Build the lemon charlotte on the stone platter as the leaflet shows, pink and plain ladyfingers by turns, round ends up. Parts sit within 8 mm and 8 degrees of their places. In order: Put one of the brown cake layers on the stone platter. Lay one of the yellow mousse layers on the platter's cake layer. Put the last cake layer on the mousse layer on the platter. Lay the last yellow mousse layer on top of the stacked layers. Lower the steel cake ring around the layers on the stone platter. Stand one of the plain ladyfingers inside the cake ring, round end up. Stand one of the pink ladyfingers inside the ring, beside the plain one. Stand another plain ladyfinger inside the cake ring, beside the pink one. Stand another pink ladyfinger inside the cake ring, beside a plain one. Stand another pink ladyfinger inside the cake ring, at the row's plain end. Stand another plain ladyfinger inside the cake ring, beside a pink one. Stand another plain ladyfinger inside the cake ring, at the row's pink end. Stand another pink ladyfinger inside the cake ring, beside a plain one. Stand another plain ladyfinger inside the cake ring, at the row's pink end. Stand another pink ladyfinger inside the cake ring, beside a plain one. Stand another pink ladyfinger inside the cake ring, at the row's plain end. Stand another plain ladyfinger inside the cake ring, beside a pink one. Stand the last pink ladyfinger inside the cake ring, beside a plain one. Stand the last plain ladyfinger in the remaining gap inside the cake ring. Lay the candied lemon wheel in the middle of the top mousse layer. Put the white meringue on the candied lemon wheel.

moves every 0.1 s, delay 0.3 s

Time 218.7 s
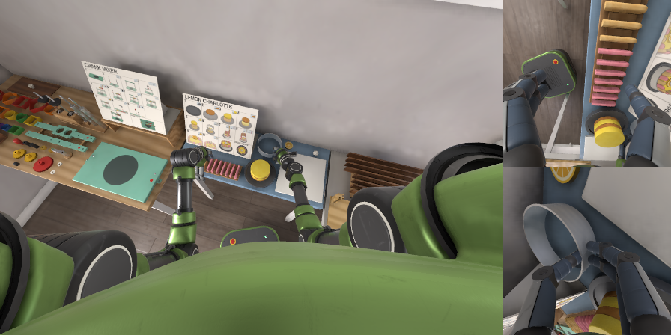C565 R533722377481582554527557422001t500490645i512508647m488508646e551653254 L442696346500600500531500595116t500567645i512434646m488434646e441653244

R509429488506496496500 L476550545501499501500
R507430479506487495500 L479543539
R503438470504475495500 L484533529
R495459458500461496500 L490520518501499500500
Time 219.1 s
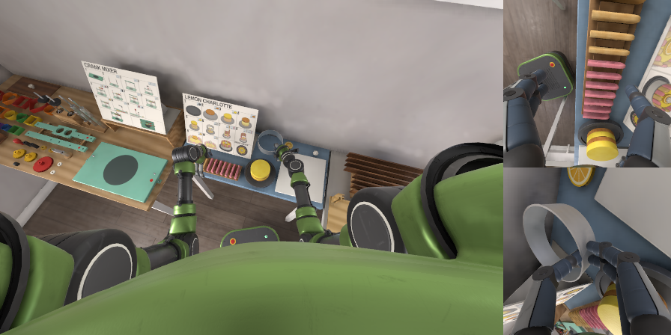C565 R534711377482582555528558423001t500490645i512508647m488508646e551652249 L437707355500600499530501595116t500567645i512434646m488434646e440652253

R489480450497450497500i500489495
R487503444494444499500
R488518444492443500500
R492525451492451501500
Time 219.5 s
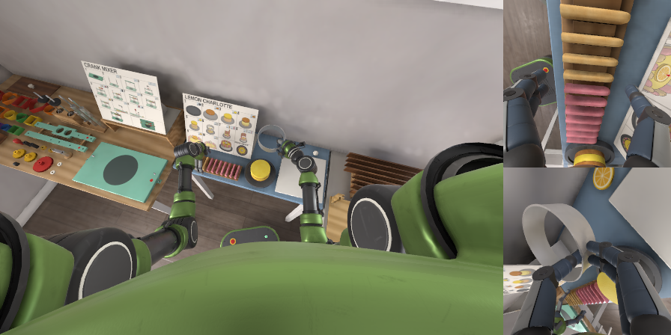C565 R535692369475581553546558433000t500490645i512508647m488508646e549651242 L432718366500600499529501596116t500567645i512434646m488434646e438650264

R495524462494463501500
R498517476496477501500
hold
R499503494
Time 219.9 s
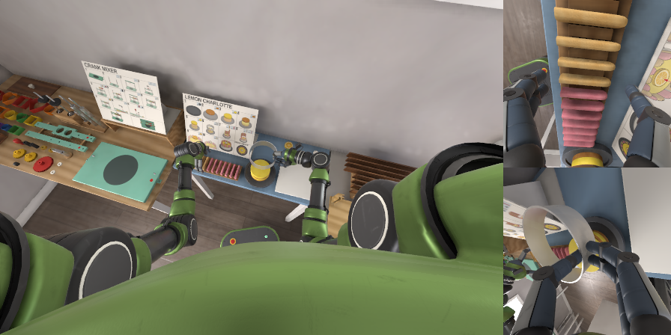C565 R530695352454585526577553464000t500490645i512507646m488508646e548652248 L431719367500600500529500596116t500567645i512434646m488434646e438650265

hold
hold
hold
hold
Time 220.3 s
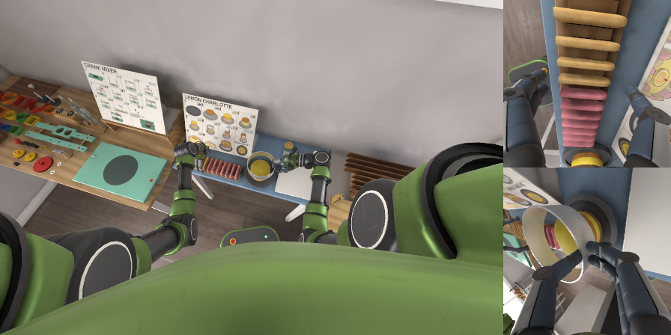C565 R530700346450585514582552478000t500490645i512507646m488508646e549653252 L431719367500600500529500596116t500567645i512434646m488434646e438650265

hold
R500502500
R501506501500500500500
R501514502499500499500
R501523502
R501531502
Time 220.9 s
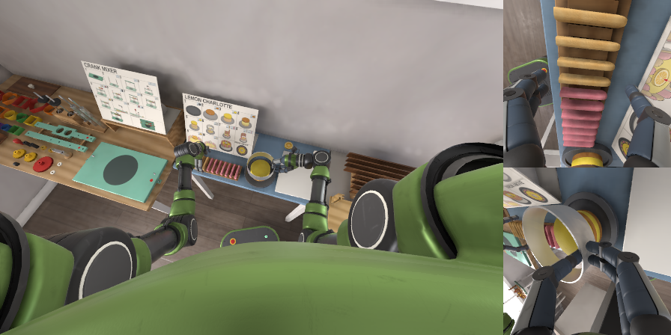C565 R529700346449585513582552478000t500490645i512507646m488508646e549653252 L431719367500600500529500596116t500567645i512434646m488434646e438650265

R501536501
R500535500
R500532498
R500523498
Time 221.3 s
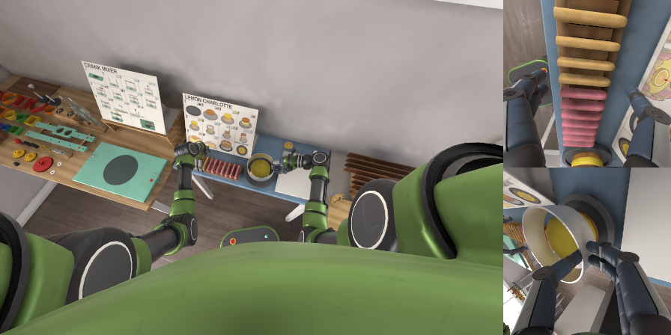C565 R530706347450586512583551478000t500490645i512507646m488508646e550653254 L431719367500600500529500596116t500567645i512434646m488434646e438650265

R500515498
hold
hold
Rt500510496i500489495
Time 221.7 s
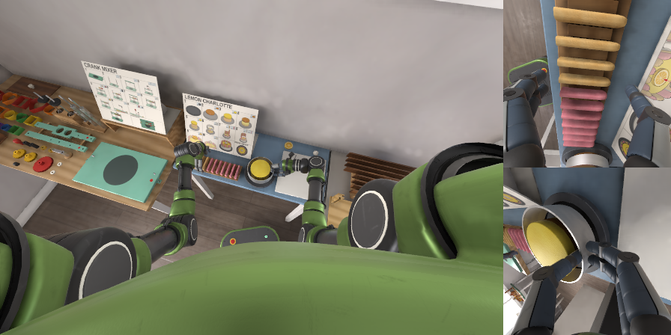C565 R530717347450586512583551477000t500490645i512507646m488508646e550653256 L431719367500600500529500596116t500567645i512434646m488434646e438650265

hold
L500499499
hold
R500500499500500500500t500508497i500492497m500495498 Lt500496500i500505500m500505500
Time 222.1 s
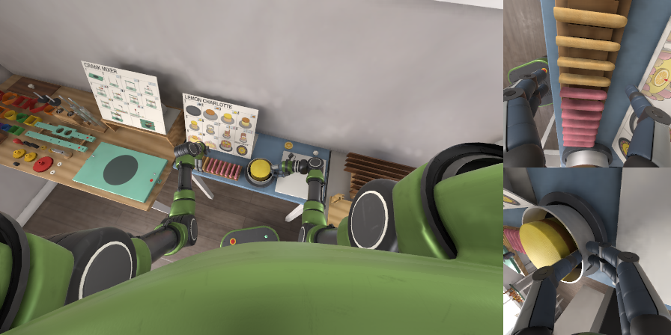C565 R530719347451586512583551478000t500490645i512507646m488508646e551653257 L431719367500600500529500596116t500567645i512434646m488434646e438650265

Rt500503499i500497499m500498499 L500502499t500488500i500513500m500513500
R501501499t500499500i500501500m500501500 L501506498t500488500
Rt500498500i500503500m500502500 L501511498500501500500t500488500i500512500m500512500
Rt500497500i500504500m500504500 L501514497t500499500i500501500m500501500
R501497499i500504500 L501514498t500496500i500504500m500504500
R501492499t500498499 L501511499t500497500i500504500m500504500
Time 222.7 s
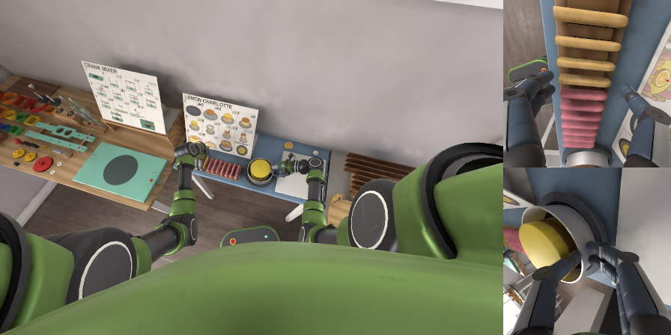C565 R530719347451586512583551478002t500488646i512507646m488508646e551653257 L431720367500600500529500596094t500556646i512446646m488446646e438650265

R502482498 L500507499t500496500i500505500m500505500
R503475498 Lt500499500i500501500m500501500
R504472498 L500501499t500496500i500503500m500503500
R504475498t500501500i500502500 Li500503500
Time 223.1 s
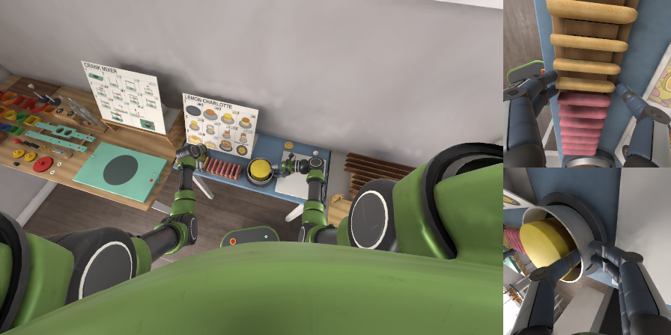C565 R530718347451586512583551477009t500486645i512511646m488512646e551653257 L432725366500600500529500596084t500552646i512450646m488450646e438650266

R503483498m500501500 Lm500503500
Lt500496500i500504500m500504500
hold
hold
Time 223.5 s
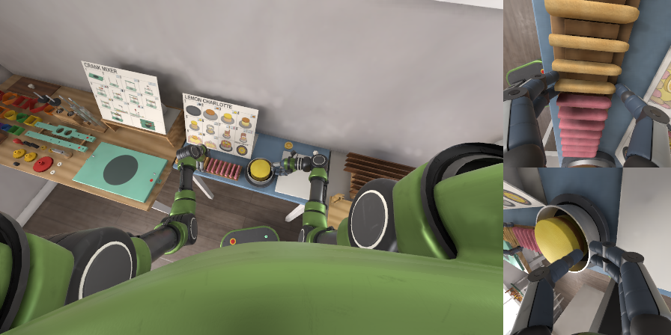C565 R531710347451586513583551477010t500486645i512512646m488512646e550653255 L432725367500600500529500596080t500550646i512452646m488452646e438650266

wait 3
R489492503500502497500t500491500i500509500m500509500 L500495499t500497500m500502500
R477485506498506493500t500489500i500511500m500511500 L501489498502501500500
R457473512496511486500 L507478495508502498500
R440462516493515481500 L515469491516505495500
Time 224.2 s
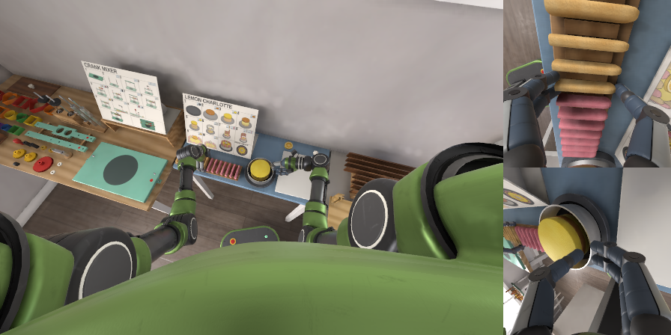C565 R532709347451586512583551477010t500486645i512513646m488513646e550653254 L432725366500600500529500596079t500549645i512453646m488453646e438650266

R427454520492518478500 L527462485527508490500t500498500
R420449522491520478500 L536458480537511486500i500503500
R418447524491522479500 L540460478541512483500
R419447524491522480500 L539463479541511482500
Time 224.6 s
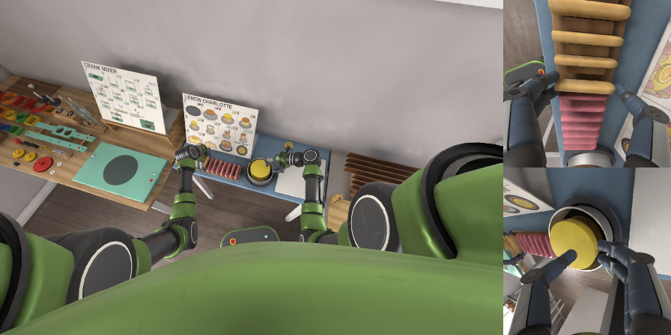C565 R522703350463592512586539468031t500476645i512523646m488523646e550653251 L433720366502600506531494595079t500549645i512453646m488453646e439651261

R430455520491519484500 L537467481540510481500
R445465515492515487500 L536470482539510480500
R466478509495510492500 L538472481540510478500
R483487504 L540472480542511475500
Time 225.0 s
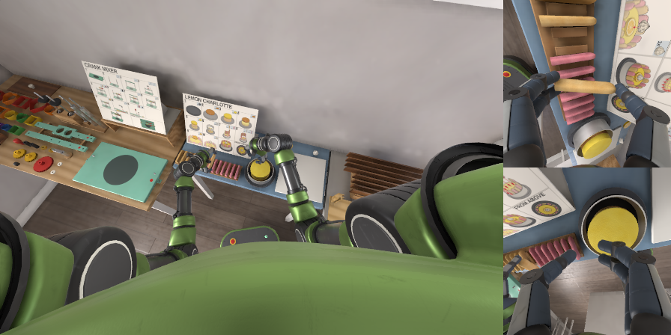C565 R499689358488599506584514448032t500475645i512524646m488524646e548652265 L446708361520589541539454580079t500549645i512453646m488453646e442653240

L544471480544512471500
R499497499 L546472481545512468500
L545476490540510470500
L542482501532507475500
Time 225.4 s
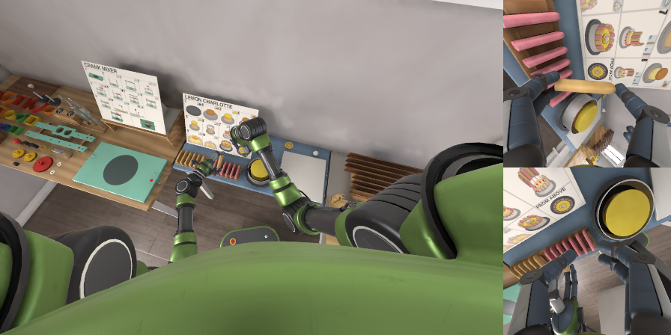C565 R486680361500600500577500436032t500475645i512524646m488524646e540650277 L459700355544560567533420550079t500549645i512453646m488453646e444652229

L538489514521504483500
L534494523
L528497523
L521498519502501499500
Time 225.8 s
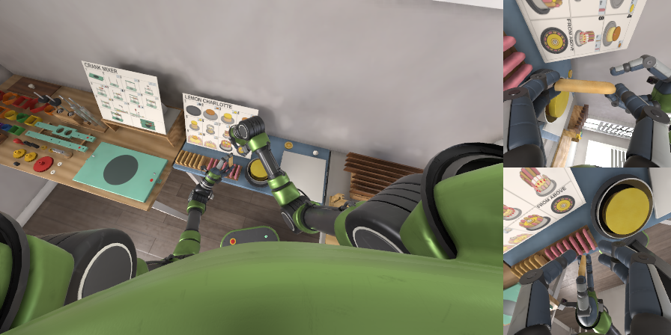C565 R485680362500600500577500436032t500475645i512524646m488524646e539650279 L473691352564512576508401509079t500549645i512453646m488453646e442653238

L513499512
L507499506
hold
hold
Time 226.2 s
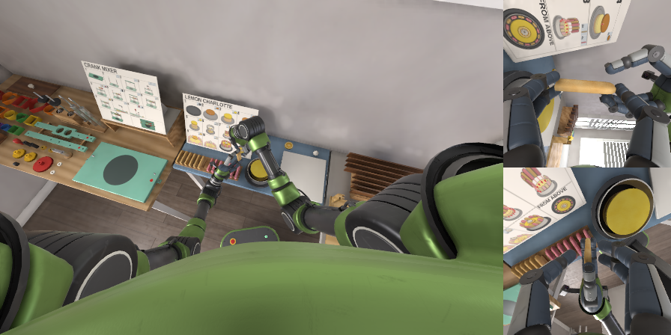C565 R485680361500600500577500436032t500475645i512524646m488524646e539650278 L482690357566499575500400499079t500549645i512453646m488453646e442653250

hold
hold
hold
R500500498t500504500i500495500m500495500
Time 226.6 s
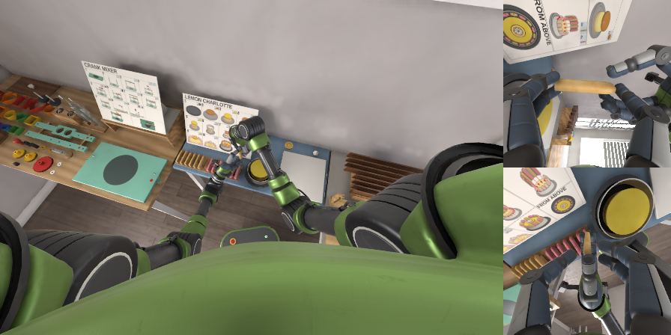C565 R485680361500600500577500436032t500475645i512524646m488524646e539650278 L484689360566499575500400499079t500549645i512453646m488453646e442652252

R500501498
hold
Rt500504500i500495500m500495500
Rt500504500i500495500m500495500
Ri500495500m500495500
Rt500504500i500495500m500495500
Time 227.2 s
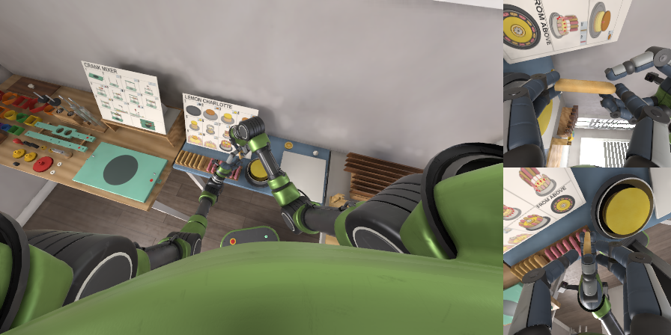C565 R485680361500600500577500436024t500479645i512519646m488519646e539650278 L484689360566499575500400499079t500549645i512453646m488453646e442652252

Rt500504500i500495500m500495500
Ri500495500m500495500
Rt500504500i500495500m500495500
Rt500504501i500500499m500499500
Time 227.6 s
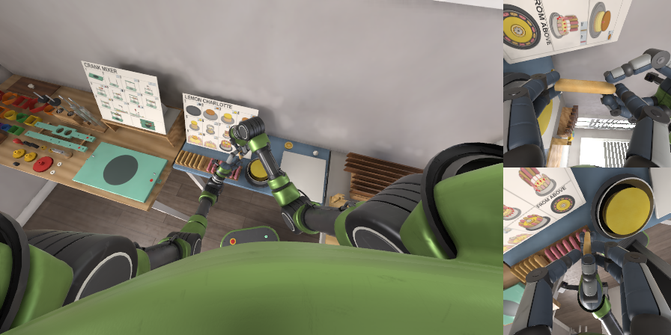C565 R485680361500600500577500436013t500483645i512514647m488514647e539650278 L484689360566499575500400499079t500549645i512453646m488453646e442652252

Rt500502499i500498499m500498499
Rt500506497i500494497m500494497
Rt500510494i500489496m500489495
Rt500511495
hold
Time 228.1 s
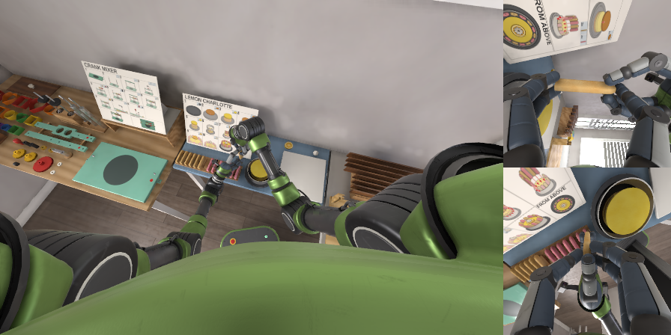C565 R485680361500600500577500436008t500487646i512512647m488512647e539650278 L484689360566499575500400499079t500549645i512453646m488453646e442652252

Lt500498500i500502500m500501500
L500500498t500499500i500501500
L499500497t500501500i500499500m500499500
L495499493t500502500i500498500m500498500
R502499500 L491499488t500503500i500496500m500496500
R506499501 L489500486499500500500t500504500i500495500m500495500
R512500500500501500500 L489501486497499501500t500511500i500487500m500487500
R523501492500504500500 L491507489487499506500t500515500i500484500m500483500
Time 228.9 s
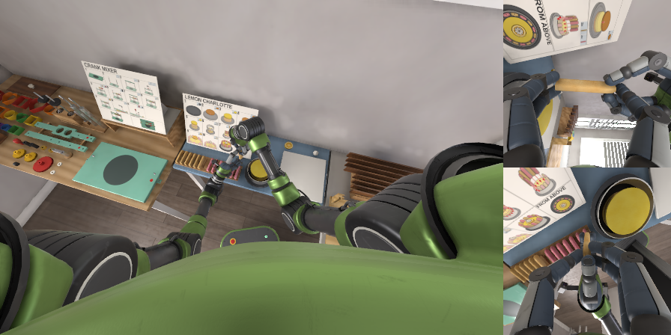C565 R485680361500600500577500436006t500487644i512510646m488510646e539650278 L484689360566499575500400499081t500551645i512452646m488453646e442652252

R535502482500507501500 L494514493476498511500t500512500
R546503471500510501500 L495523494463497517500i500494500m500493500
R553504463500512501500 L495528495454495520500
R554504459499512501500 L493528495454494520500
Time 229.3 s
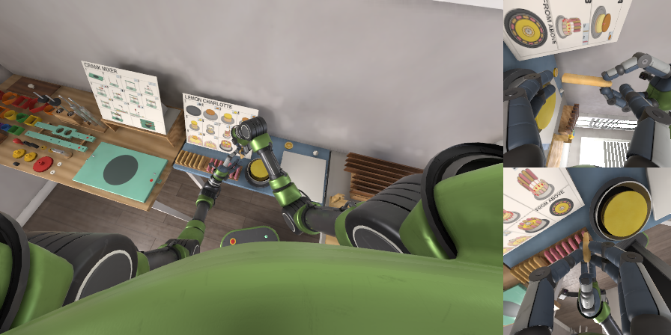C565 R488680361500600500576500435006t500488644i512510646m488510646e540650277 L481690356566503575501400503103t500561646i512440647m488441647e441653246

R553504459499512500500 L492525497457493518500
R550506462499512500500 L491521499463493515500
R546509465500511500500 L492519501467494513500
R536511472500509500500 L493518502469495512500
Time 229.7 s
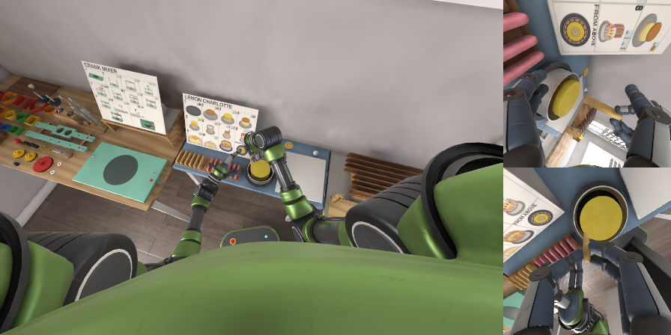C565 R502681352499600500568501427006t500488644i512510646m488510646e548653264 L480700354560546565520412543116t500567645i512434647m488434647e441652232

R524512480 L495518501469495512500
R513510489 L495521500466495513500
L494525501461495514500
L493526501460494514500
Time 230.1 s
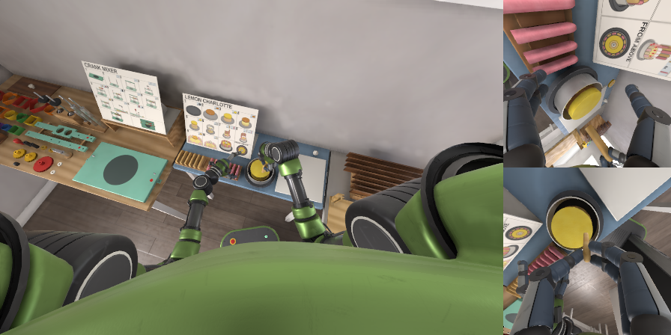C565 R517684341498600500559501419006t500488644i512510646m488510646e554652248 L478707354548575545528438573116t500567645i512434647m488434647e440652233

R501501499 L492524501463494513500
L494517500472495510500
L496510499483497507500
hold
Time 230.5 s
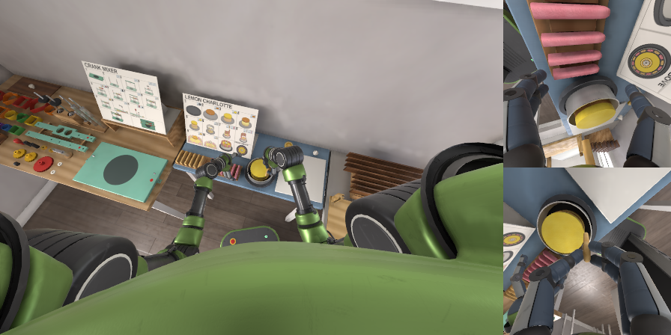C565 R520686339498600500557501418006t500488644i512510646m488510646e555652244 L476715354536592515532473591116t500567645i512434647m488434647e441653245

hold
R500499498
hold
hold
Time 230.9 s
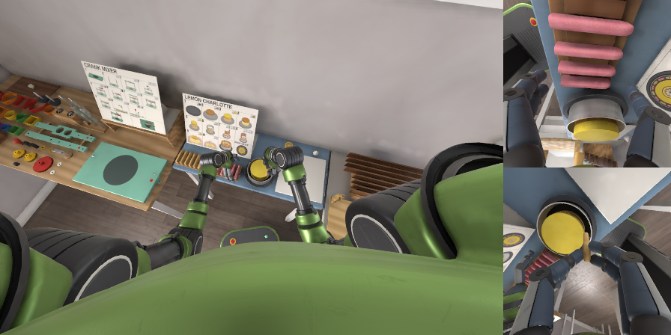C565 R520687338498600500557501418006t500488644i512510646m488510646e555652243 L475719353527596493529499596116t500567645i512434647m488434647e443652255

hold
hold
R500501499499499500500 L502501499t500496500i500504500m500504500
R500503499499497500500 L505504499t500488500i500512500m500512500
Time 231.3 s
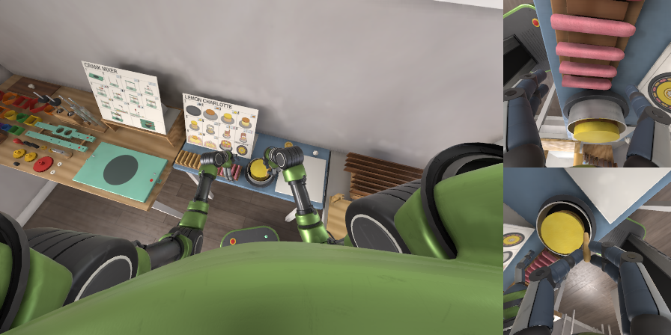C565 R520686338498600500557501418006t500488644i512510646m488510646e555652244 L475719353526596492529500596116t500567645i512434647m488434647e443652256

R501508500498495499500 L508508499t500488500i500512500
R501513500497494499500 L509511500t500488500i500512500m500511500
R501518501 L508512499499500500500t500499500i500501500m500501500
R500522501498497499500 L506511499t500496500i500503500m500503500
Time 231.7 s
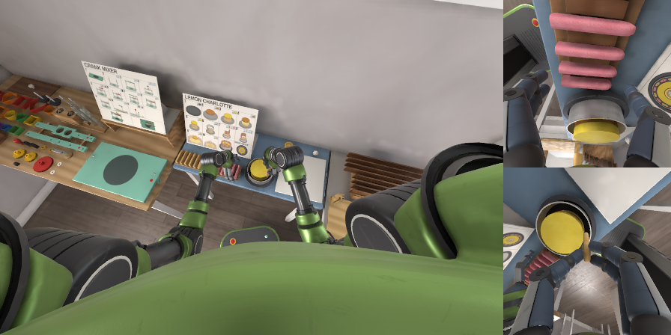C565 R520687338498600499558500419006t500488644i512510646m488510646e555652244 L475720353526596493529500596108t500563646i512438647m488438647e443652256

R499524501 Lt500497500i500503500m500503500
R499525500 Lt500495500i500505500m500505500
R500528499 Lt500495500i500505500m500505500
R500530498 Lt500498500i500501500m500501500
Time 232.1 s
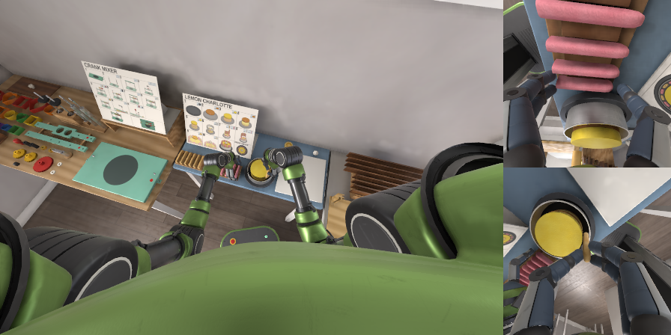C565 R520692339499600496562498422006t500488644i512510646m488510646e554652245 L478724353526596492529500596091t500554646i512447647m488446647e443652257

R500529498 Lt500496500i500503500m500502500
R500525498 Lm500502500
R500518499 Li500503500m500503500
R500512499 Lt500497500i500504500
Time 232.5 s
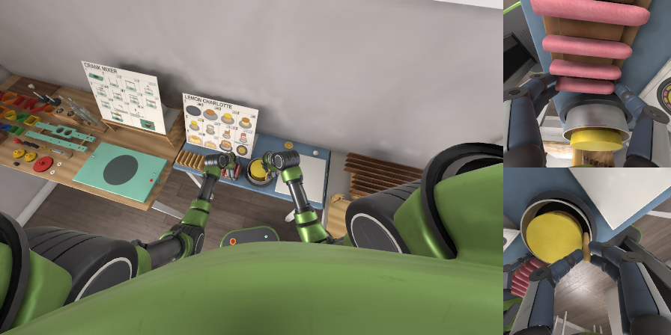C565 R520700339500600496563497422006t500488644i512510646m488510646e554652245 L478724353526596492529501596082t500550646i512451647m488451647e444652258

Lm500503500
Lt500496500m500503500
hold
hold
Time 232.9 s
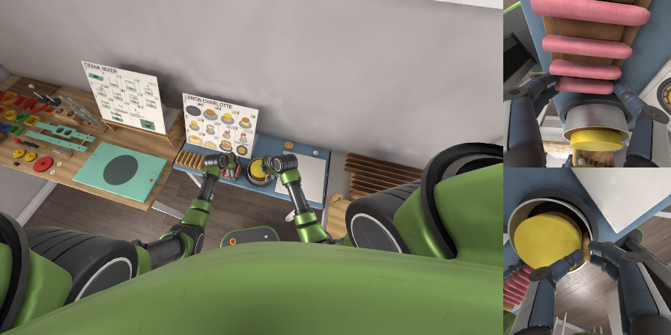C565 R520707339500600496563497422006t500488644i512510646m488510646e554652244 L478724353526596492529501596080t500549645i512452647m488451647e444652258

Rt500507497i500493497m500493497 L500495499
R500499499t500503499i500497499m500498499 L500488499502500499500
Rt500499500i500501500m500501500 L499476498509501497500
R500498499t500498500i500502500m500502500 L498466496519502494500
R500494499t500497500i500503500m500503500 L496460493530504490500
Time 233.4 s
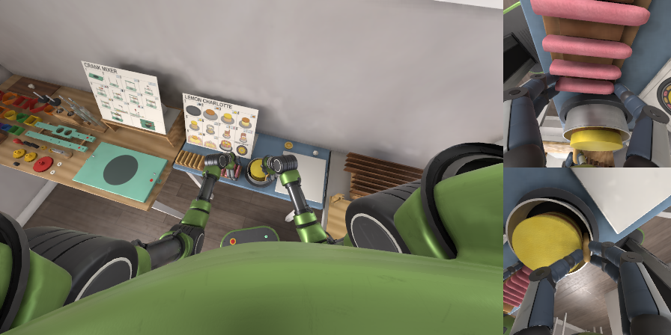C565 R520708339500600496563497422006t500487644i512510646m488510646e554652244 L478724353526596492529501596080t500548645i512452647m488451647e444652258

R500490499t500496500i500504500m500504500 L495459491538504488500
R494481502501498500500t500490500i500511500m500511500 L494462491539504487500
R487472507501496500500t500492501 L494467492537503487500
R472466517501492500500t500494501i500508500m500508500 L493473494535502488500
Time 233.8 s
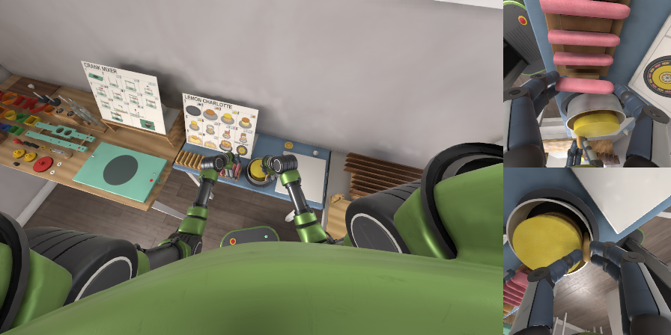C565 R520707339500600496563497422010t500485645i512512646m488512646e554652244 L478718353529596501530489595079t500548645i512452647m488451647e442653248

R459463526501489500500 L493477495533502488500
R450463532501486500500 L493478496534502487500
R445464534501485500500t500499500 L493477496536502486500
R443465535502484501500 L493476496541503483500
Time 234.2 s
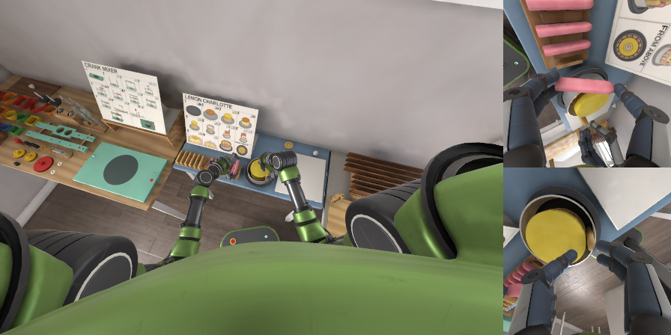C565 R517700341500600497565498424029t500476645i512522646m488522646e554652248 L477705351545581538531446579079t500548645i512453647m488451647e440652232

R442465535502484501500 L492473495548503479500
R447467532502485501500 L494474499550503478500
R457472526501488501500 L498477507545501480500
R470480518501491501500 L506483517534500485500
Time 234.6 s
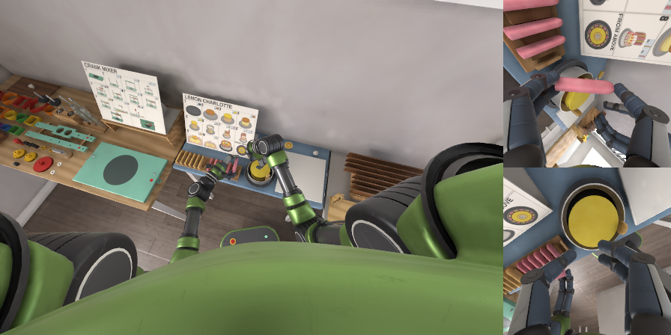C565 R501690351501600498576498435031t500475646i512524646m488524646e548653263 L476698350557556560524419553079t500548645i512453647m488451647e441651226

R483489510 L516489525521500490500
L522494527
L522497523504500498500
L517498516
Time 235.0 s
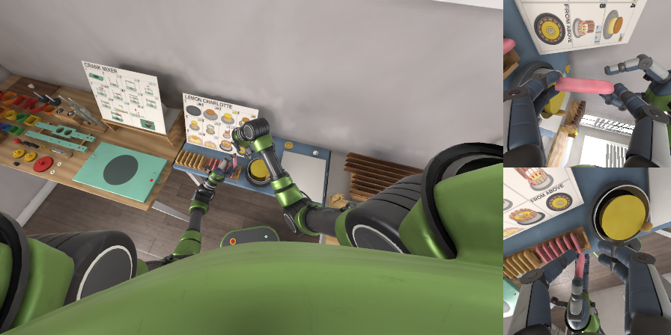C565 R487681360500600500584500446032t500475645i512524646m488524646e540650278 L477691351566511574505401510079t500548645i512453647m488451647e442653238

hold
hold
hold
hold
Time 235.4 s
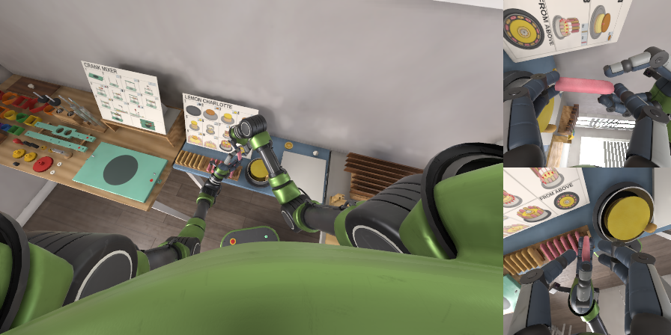C565 R485680361500600500585500448032t500475645i512524646m488524646e539649279 L483689359567501575500400501079t500548645i512453647m488451647e442653249

hold
hold
hold
R500499499500496500500t500505500i500495500m500496500
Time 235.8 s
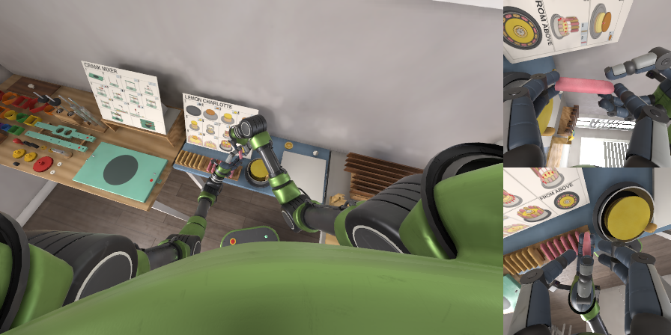C565 R485680361500600500585500448032t500475645i512524646m488524646e539649279 L484689360567501575501400501079t500548645i512453647m488451647e442653250

R500500499500492500500
R500500500500491500500t500505500m500496500
Rt500505500i500495500m500496500
Rt500505500i500495500m500496500
Rt500505500i500495500m500496500
Rt500505500i500495500m500496500
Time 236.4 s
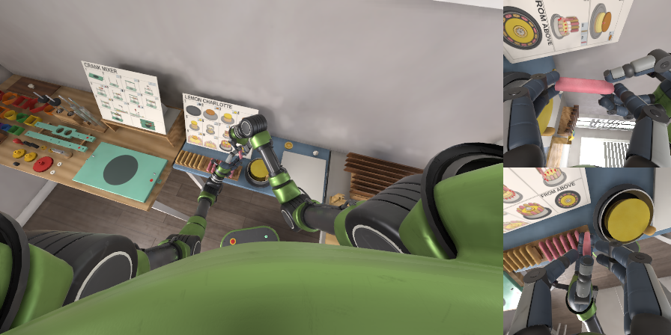C565 R485680361500600500588500452024t500479645i512520647m488521646e539649280 L484689360567501575501400501079t500548645i512453647m488451647e442653250

Rt500505500i500495500m500496500
Rt500505500i500495500m500496500
Rt500501500i500495500m500495500
Ri500500499m500495500
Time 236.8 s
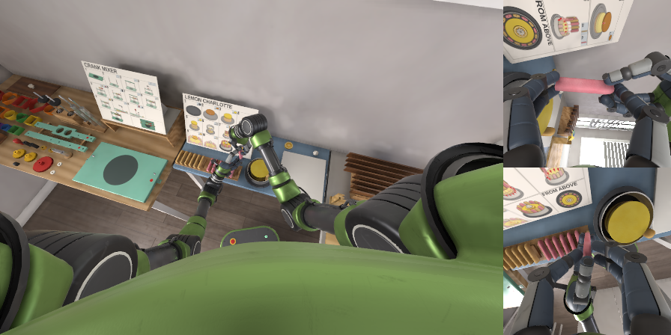C565 R485680362500600500590500456013t500485645i512514647m488516646e539649280 L484689360567501575501400501079t500548645i512453647m488451647e442653250

Rt500504499i500497499m500499500
Rt500510496i500494497m500497498
Rt500514494i500490496m500494496
Rt500510495i500492497m500494497
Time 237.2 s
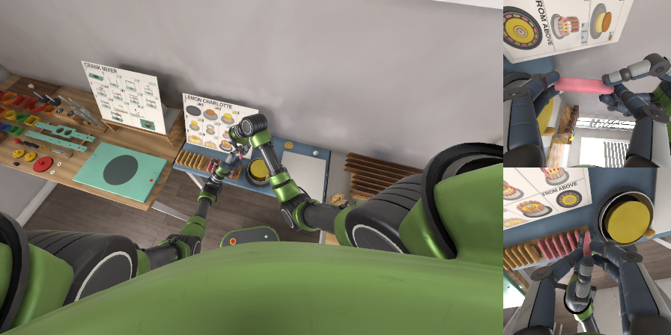C565 R485680362500600500590500456009t500486646i512512647m488512647e539649280 L484689360567501575501400501079t500548645i512453647m488451647e442653250

Rt500509496
Ri500492497 Lt500498500i500502500
Rt500510496 L500500499t500499500i500501500m500501500
Ri500491497m500493498 L499500498t500501500i500499500m500499500
L495500494t500502500i500498500m500497500
R502499499 L489501490498499501500t500503500i500496500m500496500
R507499500m500493497 L478505489492498506500t500504500i500495500m500495500
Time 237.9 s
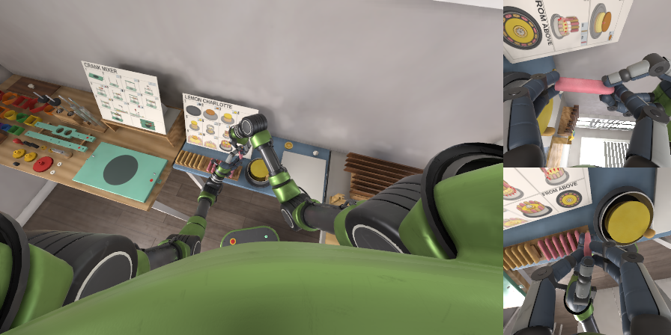C565 R485680362500600500590500456006t500489645i512512647m488512646e539649280 L484689360567501575501400501080t500549645i512453647m488451647e442653250

R514500500i500490496m500492497 L466510491485495512500t500512500i500488500m500489500
R527501494500501500500t500511496 L453517498474492520500t500516500i500485500m500486500
R539502486 L444524505465488526500
R552503477500502500500 L439526511460486529500
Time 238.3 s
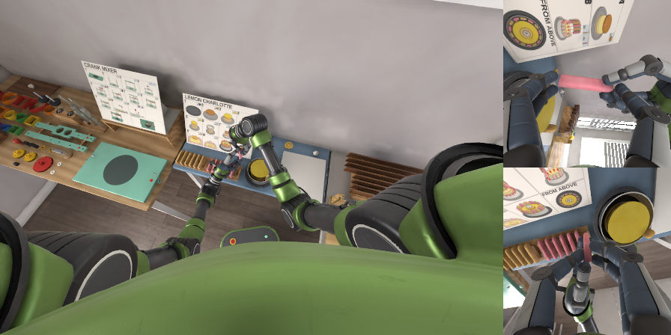C565 R485680362500600500590500455006t500489645i512512647m488512646e539649280 L481690358566504575502400503086t500552645i512449647m488448647e441653247

R559504471500502500500 L438527513459485529500t500502500
R563505467500502501500 L440524514461485526500
R563505466500502501500t500512494i500489495m500491496 L444523514463486523500
R559507468500502500500 L446522515464486521500
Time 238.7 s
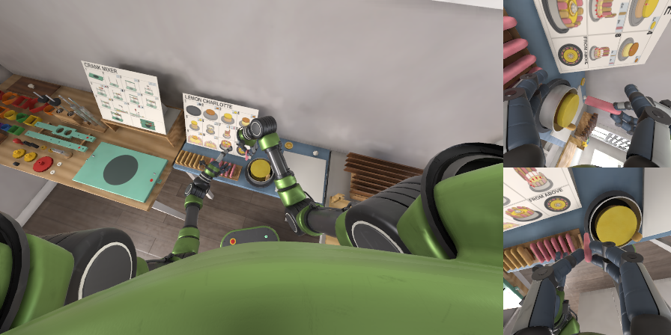C565 R495681359500600500589500455006t500489645i512512647m488512646e544651275 L467697359555542572524409534115t500567645i512435647m488434647e443652235

R553509471500502500500 L447523515463487520500
R539511479i500489496 L444525516459486519500
R525512486 L443527516457486519500
R512509492 L448524514461487516500
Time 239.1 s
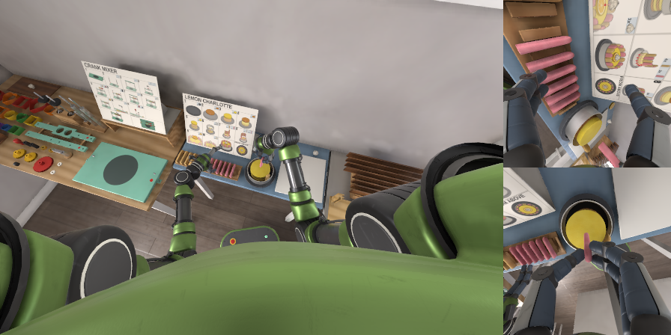C565 R512682351498600500588502453005t500490645i512512647m488512646e550653261 L451705363533576556537435566116t500567646i512435647m488434647e442653239

R505506496 L458519511468489513500
R502502498 L473511506479493509500
L486505502
hold
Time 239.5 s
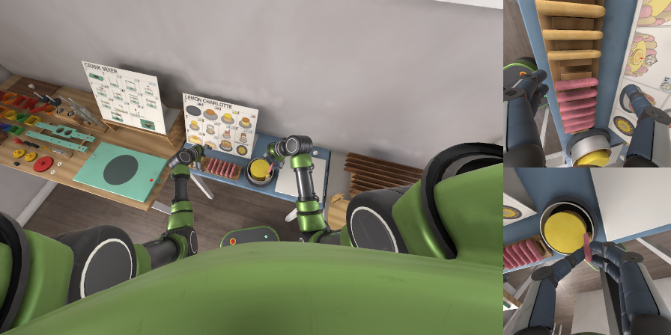C565 R524686344498600500587502452005t500490645i512512647m488512646e551653253 L432715368508598518535480592116t500567646i512435647m488434647e438652258

hold
hold
hold
hold
